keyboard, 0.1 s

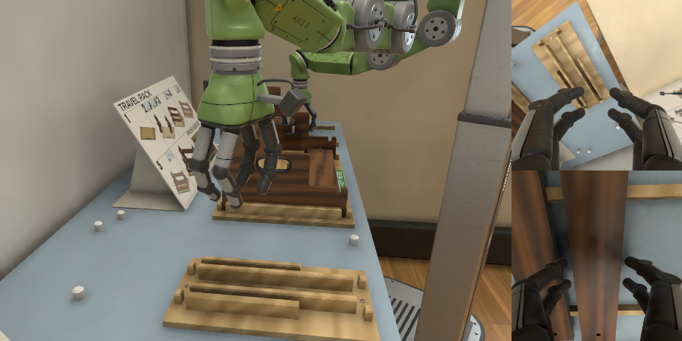R 167 418 1474, 0 100 0, 99 0 -12, 82, tips 18 -49 147, 18 49 146, -18 49 146, -18 -49 147. L -22 213 461, 0 100 0, -62 0 -79, 36, tips 18 26 146, 18 -26 147, -18 -26 147, -18 26 147. Base. Camera 458, 0 38 93, 100 0 0

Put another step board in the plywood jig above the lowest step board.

R> f2
